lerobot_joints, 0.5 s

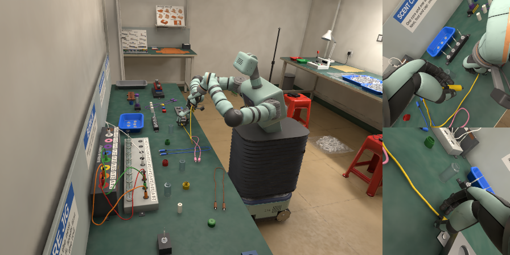R joints 105 47 -74 105 81 -90 99, 604 -14 17, 0 -1 -100, 97 25 0, 21, tips 13 22 105, 20 56 106, 5 56 106. L joints 105 53 -46 110 114 -121 105, 564 67 163, -10 -3 -99, -97 22 9, 6, tips 12 -30 104, 19 -49 105, 5 -48 104. Torso joints 69. Base. Camera 906 1446 747, -21 -87 -45, -98 21 5
{"right_j1.pos": 104.9, "right_j2.pos": 46.5, "right_j3.pos": -73.9, "right_j4.pos": 105.3, "right_j5.pos": 80.8, "right_j6.pos": -89.6, "right_j7.pos": 98.7, "right_grip.pos": 26, "right_thumb_x.pos": 13.1, "right_thumb_y.pos": 22.2, "right_thumb_z.pos": 104.7, "right_index_x.pos": 20.1, "right_index_y.pos": 56.1, "right_index_z.pos": 105.6, "right_middle_x.pos": 5.0, "right_middle_y.pos": 55.9, "right_middle_z.pos": 105.7, "left_j1.pos": 104.8, "left_j2.pos": 53.1, "left_j3.pos": -45.9, "left_j4.pos": 110.3, "left_j5.pos": 113.7, "left_j6.pos": -121.2, "left_j7.pos": 105.0, "left_grip.pos": 7, "left_thumb_x.pos": 12.4, "left_thumb_y.pos": -29.9, "left_thumb_z.pos": 104.0, "left_index_x.pos": 19.3, "left_index_y.pos": -48.7, "left_index_z.pos": 105.0, "left_middle_x.pos": 5.1, "left_middle_y.pos": -48.1, "left_middle_z.pos": 104.2, "t1.pos": 69.4, "forward.pos": 0.0, "left.pos": 0.0, "turn_left.pos": 0.0}

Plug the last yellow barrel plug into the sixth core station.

{"right_j1.pos": 105.0, "right_j2.pos": 46.4, "right_j3.pos": -75.3, "right_j4.pos": 105.0, "right_j5.pos": 79.8, "right_j6.pos": -88.0, "right_j7.pos": 98.7, "right_grip.pos": 23, "right_thumb_x.pos": 13.0, "right_thumb_y.pos": 24.8, "right_thumb_z.pos": 104.6, "right_index_x.pos": 20.1, "right_index_y.pos": 53.1, "right_index_z.pos": 105.6, "right_middle_x.pos": 5.0, "right_middle_y.pos": 52.8, "right_middle_z.pos": 105.7, "left_j1.pos": 104.5, "left_j2.pos": 52.9, "left_j3.pos": -45.9, "left_j4.pos": 110.1, "left_j5.pos": 113.5, "left_j6.pos": -121.1, "left_j7.pos": 104.7, "left_grip.pos": 0, "left_thumb_x.pos": 13.5, "left_thumb_y.pos": -36.7, "left_thumb_z.pos": 101.9, "left_index_x.pos": 18.3, "left_index_y.pos": -43.2, "left_index_z.pos": 103.1, "left_middle_x.pos": 5.0, "left_middle_y.pos": -45.3, "left_middle_z.pos": 103.5, "t1.pos": 70.1, "forward.pos": -0.1, "left.pos": -0.2, "turn_left.pos": 0.0}
